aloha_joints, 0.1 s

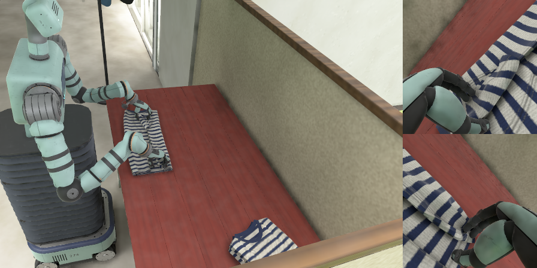R joints 10 27 -14 121 38 -93 56, 447 -233 826, 6 0 -100, 100 0 6, 31, tips 13 18 104, 18 62 105, 3 61 105. L joints 16 13 -26 119 33 -111 68, 428 118 827, -2 0 -100, -100 0 2, 40, tips 13 -13 105, 18 -66 105, 3 -66 105. Torso joints 256. Base. Camera 254 -1164 1818, 29 71 -64, 95 -28 11
[0.282, 0.219, -0.453, 2.078, 0.569, -1.936, 1.195, 0.50, 0.013, -0.013, 0.105, 0.018, -0.066, 0.105, 0.003, -0.066, 0.105, 0.174, 0.478, -0.245, 2.106, 0.669, -1.625, 0.979, 0.38, 0.013, 0.018, 0.104, 0.018, 0.062, 0.105, 0.003, 0.061, 0.105, 0.256, 0.000, 0.000, 0.000]

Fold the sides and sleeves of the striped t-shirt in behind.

[0.297, 0.226, -0.456, 2.074, 0.621, -1.986, 1.229, 0.50, 0.013, -0.012, 0.104, 0.018, -0.066, 0.105, 0.003, -0.066, 0.105, 0.190, 0.472, -0.237, 2.097, 0.717, -1.686, 0.990, 0.38, 0.013, 0.018, 0.104, 0.018, 0.061, 0.105, 0.003, 0.061, 0.105, 0.256, 0.000, 0.000, 0.000]
